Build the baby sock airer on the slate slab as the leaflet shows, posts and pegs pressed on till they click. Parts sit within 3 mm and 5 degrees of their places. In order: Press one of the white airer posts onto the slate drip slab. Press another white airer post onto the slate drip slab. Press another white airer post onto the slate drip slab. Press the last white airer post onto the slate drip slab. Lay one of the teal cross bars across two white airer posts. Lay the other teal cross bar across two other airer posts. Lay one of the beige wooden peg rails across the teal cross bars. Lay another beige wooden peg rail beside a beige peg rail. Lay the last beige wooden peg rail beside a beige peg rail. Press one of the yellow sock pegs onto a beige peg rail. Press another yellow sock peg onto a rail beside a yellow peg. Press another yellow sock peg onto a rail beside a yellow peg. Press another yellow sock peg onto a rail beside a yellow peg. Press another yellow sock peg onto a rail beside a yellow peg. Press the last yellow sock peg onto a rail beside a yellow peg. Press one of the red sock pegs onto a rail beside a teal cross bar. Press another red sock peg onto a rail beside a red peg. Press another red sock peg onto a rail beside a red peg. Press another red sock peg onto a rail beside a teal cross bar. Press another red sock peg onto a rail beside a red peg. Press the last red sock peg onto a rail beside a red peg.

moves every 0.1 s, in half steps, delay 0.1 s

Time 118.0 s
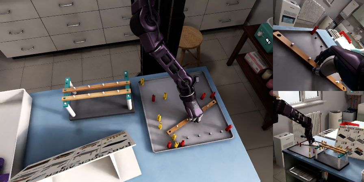C558 R556701341501600498554498416013t513526604i520551605m505551605r492533553l482533548e502613392

hold
R501488503
R501472503r500501498l500501499
R502446501
R500422500e459446468
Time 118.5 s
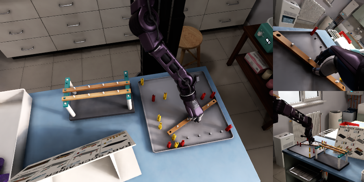C558 R556697341501600498554498416013t513526605i520551605m505551605r492534551l482533546e499610390

R502402501e453430466
R501390503e455422467
R501394503e461428473
R501406503e470436479
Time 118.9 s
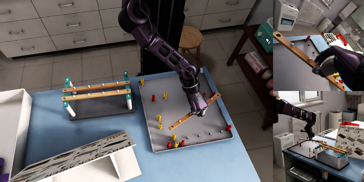C558 R556679341501600498554498416013t513526605i520551605m505551605r492535550l482534546e490597384

R501430503e479454487
R503450503e489466491
R501470503
Rt502506498m500497499
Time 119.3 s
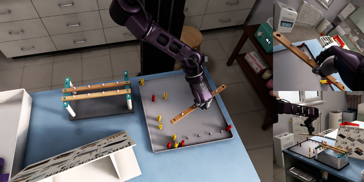C558 R555666341501600498554498416013t513526605i520551605m505551605r492535550l482534546e487589382

hold
hold
hold
B500500499
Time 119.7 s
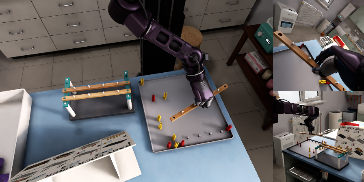C558 R555666341501600498554498416013t514526604i520551605m505551605r492535550l482534546e487589382

B499497490
B497492473
B494486455
B492482442
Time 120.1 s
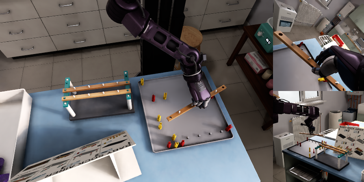C558 R548666340500600498550499413013t514526604i520551605m505551605r492535550l482534546e477589386

B491480436
B492481439
Rt500506498 B494484448
B496489464
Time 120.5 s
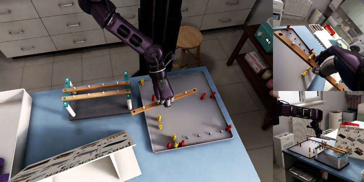C558 R513665343501600498534498406013t514526604i520551605m505551605r492535550l482534546e454589400

R509500499 B498495484
hold
hold
hold
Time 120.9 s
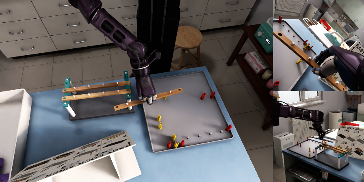C558 R506666345500600498530498405013t513526604i520551605m505551605r492535550l482534546e451589402

hold
hold
hold
hold
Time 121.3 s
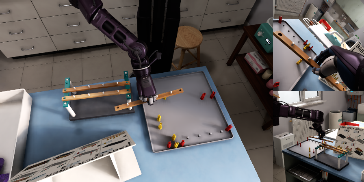C558 R506666345500600498530498405013t513526604i520551605m505551605r492535550l482534546e451589402

hold
R502504501
R501516503e500516500
R501532503e500534500
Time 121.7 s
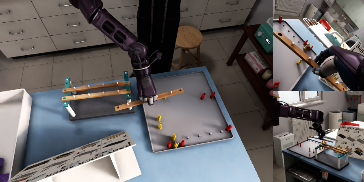C558 R506666344500600498530498405013t513526604i520551605m505551605r492535550l482534546e451590402

R503550503e500550500
R502558501e502558501
R504556502e502556501
R504548502t499506499e500550500
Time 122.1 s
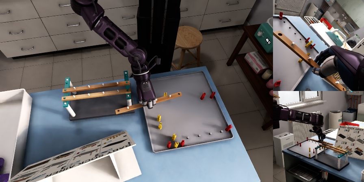C558 R506676345500600498530498405013t513526604i520551605m505551605r492535550l482534546e451600402

R503544503e500546500
R501540503e498542499
R502524501e496530498
R502508501
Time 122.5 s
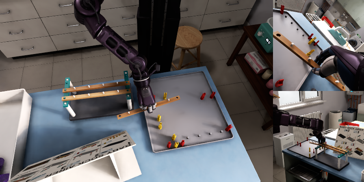C558 R506685345500600498530498405013t512526604i520551605m505551605r492535550l482534546e451608402

hold
hold
hold
hold
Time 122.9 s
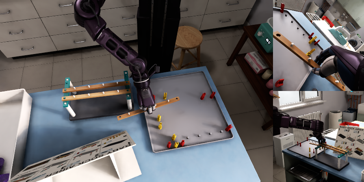C558 R506685345500600498530498405013t512526604i520551605m505551605r492535550l482534546e451608402

R499482502t501506499i500498500
R495460502
R483434500500502500500
R466420499
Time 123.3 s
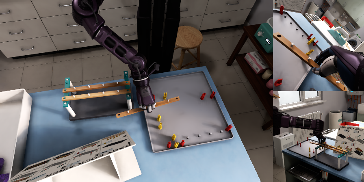C558 R504679344500600498530498405013t513526605i520551606m505551605r492535550l482534546e448604403

R442414500500504500500e447432519
R419416504500506500500
R403426510500508500500
R395438520502508501500
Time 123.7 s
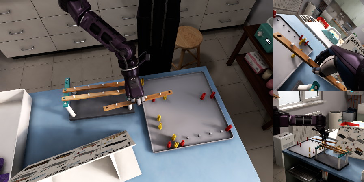C558 R490663345500600498526498404013t513526605i520551606m505551605r492535550l482534546e436592408

R392452532502508501500
R392462542502510501500
R393474556500510500500
R399486569500510500500e433484591
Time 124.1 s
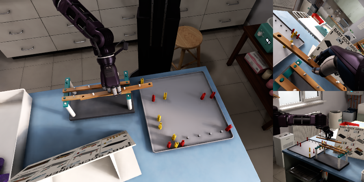C558 R469655352500600498520498402013t513526605i520551606m505551605r492535550l482534546e421588423

R409500580500510500500
R421512582502510501500
R439524575
R457534563501504503500
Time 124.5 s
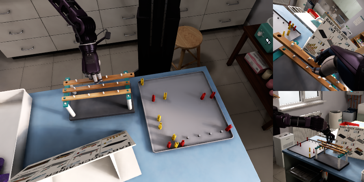C558 R453657367500600498514498401013t513526605i520551606m505551605r492535550l482534546e411588440

R475536540
R489534521502502501500
R497522507
hold
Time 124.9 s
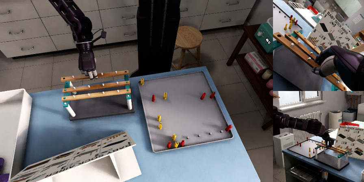C558 R449663373500600499513499401013t513526605i520551606m505551605r492535550l482534546e409591445

hold
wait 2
R503500499499500497500
R503502499498502495500
R503504499t502506498i499497499
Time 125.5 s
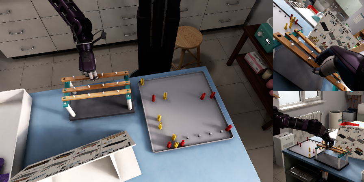C558 R449663372501600498513498401013t513526605i520551606m505551605r492535550l482534546e409591445

R502508501499500497500
R502508501
R502510501
R502510501
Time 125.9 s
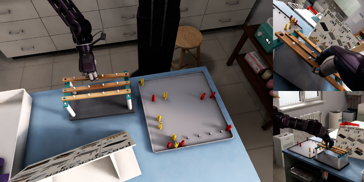C558 R449665372503600498513497401013t514526604i520552606m505551605r492535550l482534546e409592445

R504510502
R502496501t499506499i500496499
hold
R502494501
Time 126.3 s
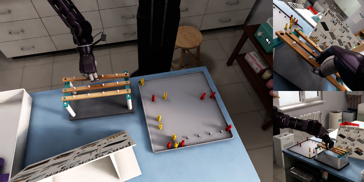C558 R449665372503600498513497401013t514526605i520551606m505551605r492535550l482534546e409592445

hold
hold
hold
R502494501t501508498
R502490501t501513496i499495498m499495498r499501499l500501499
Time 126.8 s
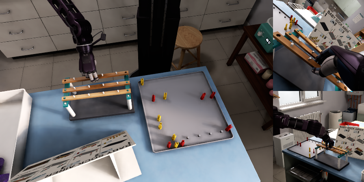C558 R449665372503600498513497401013t513526605i520551606m505551605r492535550l482534546e409592445

R502490501i499494498r499501498l500501498
Rt501513496i499493498m500494498
Rr500501498l500500498
hold
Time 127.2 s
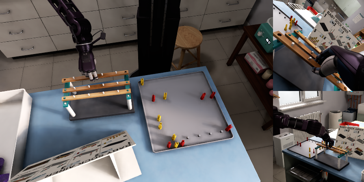C558 R449664372503600498513498401012t513527604i521551606m505551605r491536549l482535544e409591445

hold
hold
R504500500501502503500
R504502500
R504506500
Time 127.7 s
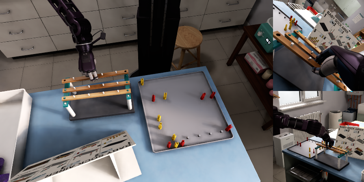C558 R449664372502600498512498401012t513527604i521551606m506551606r491536548l482535543e409592445

R502510501
R501510503
R501510503
R504510502
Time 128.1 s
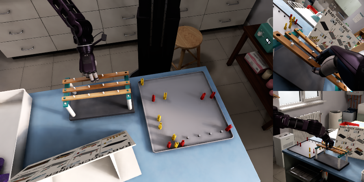C558 R449666372502600498512498401012t513527604i521551606m506551606r491536548l482535543e409592444

R502498501
hold
R502498501
hold
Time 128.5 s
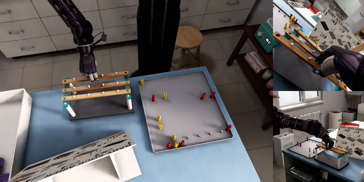C558 R449666372502600498512498401012t513527604i521550606m506551606r491536548l482535543e409592444

hold
hold
R502494501
R502490501
hold
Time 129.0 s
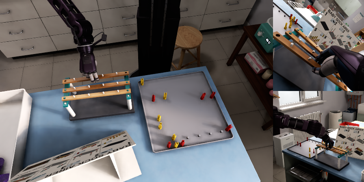C558 R449665372502600498512498401012t513527604i521550606m506551606r491536548l482535543e409592445

hold
hold
hold
R502500501499502502500
R502500501497504501500
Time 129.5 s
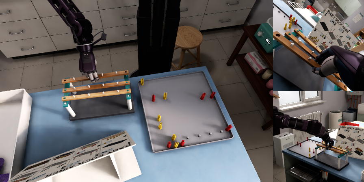C558 R449665372501600498512498401012t513527604i521550606m506551606r491536548l482535543e409592445

R502504501497504501500
R504508502t502513496r500500499
R504512502
R502512501
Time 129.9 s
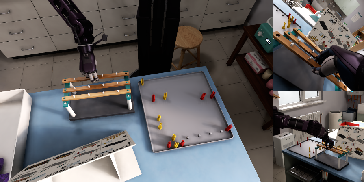C558 R449666372501600497510497401012t513527605i521550606m506551606r491536547l481535543e409593445

R502512501
R502510501
R502510501
R502510501
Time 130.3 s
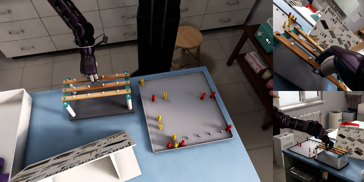C558 R449668372501600497510497401012t514527605i521550606m506551606r492536547l481535543e410594444

hold
R502498501
hold
hold
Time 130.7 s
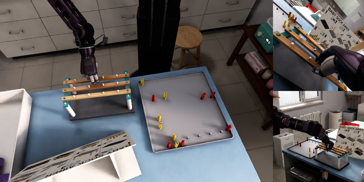C558 R449669372501600497510497401012t514527604i521550606m506551606r492536547l481535543e410594444

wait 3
Rt502511497i498494498
Rt501505499i499498499m500498499
R504498502t500499500i500501500m500501500
Rt500497500i501503500m500503500
Rt500495500i500505500m500505500
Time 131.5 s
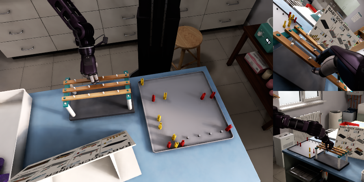C558 R449669372501600497510497401015t513525605i521552606m506553606r492536547l481535543e410594444

Rt500491500i500510500m500509500r500499503l500500502
Rt499494500i499508500l500499503
Ri500504500r500498506l501499505
Rm499506500r500499504l501499504
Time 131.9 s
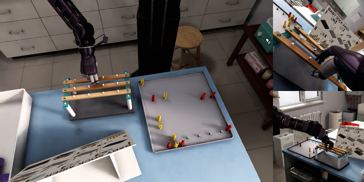C558 R449668373501600497510497401029t513518605i520561606m506558605r492535551l482534546e410594444

Rr500500503l500500502
Rm499505500r500500502l500500501
R501500498t500501500i499500500l500500501
Rm500504501
R501496498r500500501
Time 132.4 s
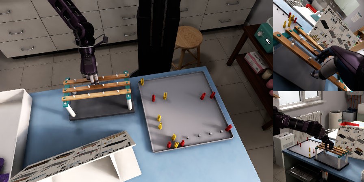C558 R449668372501600497510497401031t513518605i520561606m505560604r492534554l482533549e410594444

R503490499l500500501
R503480499
R502470501m501501501
R504456502m500498500
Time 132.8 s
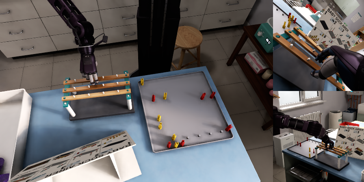C558 R449666372501600497510497401032t513518605i520561606m505564605r492534555l482533550e409593445

R504444502m500497500
R504442502
R502450501
R502462501
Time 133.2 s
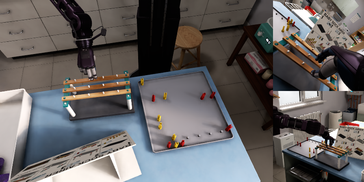C558 R449656372501600497510497401030t513518605i520561606m505561606r492534555l482533550e408590448

R502472501
R502484501
hold
hold
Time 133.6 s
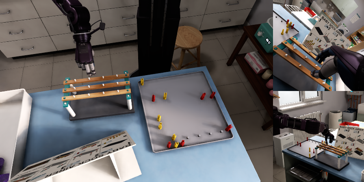C558 R449651372501600497510497401030t513518605i520561606m505561606r492534555l482533550e408588449

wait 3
Rt500498500i500503500m500498499
Rt500490501i499511501m499487491
Rt500480500i496521500m499477475
Rt500476499i495523498m500480466
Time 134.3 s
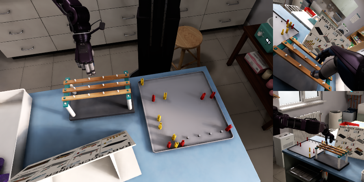C558 R449651372501600497510497401035t513512605i519569607m504552600r492534555l482533550e408589449

Rt500481498i495516497m501490469
Rm501499484
Rm501500493
Rm500500497
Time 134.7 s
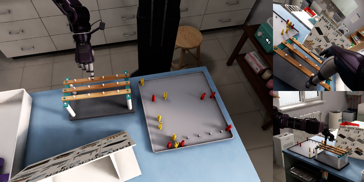C558 R449651372501600497510497401060t513491604i513589604m505537565r492534555l482533550e408589449

hold
hold
R512492496500504500500t500511501i499490501
R523486490500508500500t500516501i499483501
R548488478500516500500i500485501
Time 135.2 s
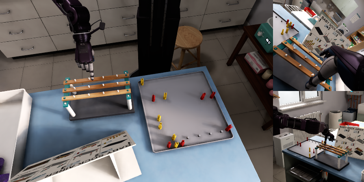C558 R450651372501600497509497400051t513496605i513582605m505537562r492534555l482533550e408588447

R567500469499524502500t500511500i500487500e532494422
R588514458499532502500t500513500i500487500
R597524453499536502500t500513500i500488500
R605532450500538500500t500511500i500495500
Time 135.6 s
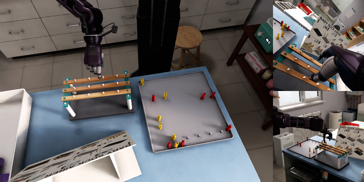C558 R463651366500600497492497400025t513513605i513564605m505537562r492534555l482533550e417589429

R604538452500538500500t500507500i500495500e594526385
R601542453498538499500t500503500e607514392
R601544453497538501500t500501499e624500397
R599546452497538501500t500507498i501492498m500500499r500500499l501500499e637502407
